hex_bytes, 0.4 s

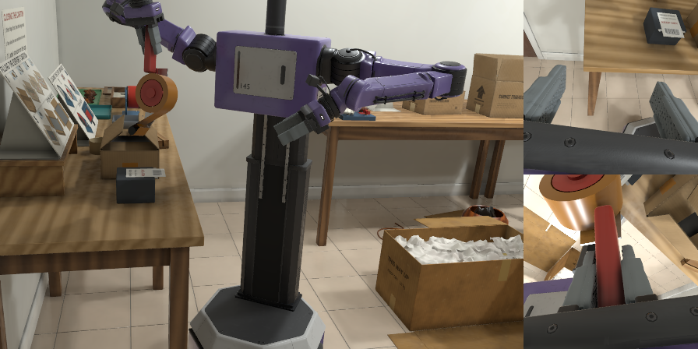R -298 151 1510, 20 96 17, -91 12 40, 26. L 74 325 1327, -84 54 -6, -8 0 100, 94. Base. Camera 589, 2 31 95, 100 -6 0

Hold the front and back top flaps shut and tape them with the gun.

7FC8117FE800800800D3E80A7FA80D8008008000003C6873534
